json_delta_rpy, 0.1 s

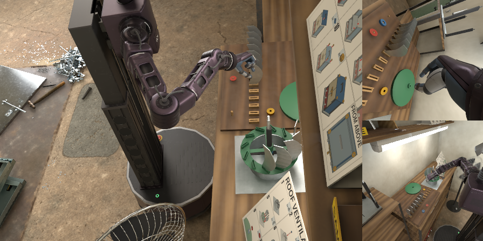R 452 -187 215, 51 -18 -84, 46 88 9, 10, tips 12 24 104, 13 55 105, 5 37 62, -9 34 56, -18 33 50. Base. Camera 379 -1284 1356, -13 62 -77, 98 -2 -18

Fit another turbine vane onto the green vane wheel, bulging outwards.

{"arm": {"position": {"x": 1.5, "y": 23.9, "z": -10.6}, "rotation": {"roll": -0.6, "pitch": 0.8, "yaw": 4.2}, "grip": 0.11}}
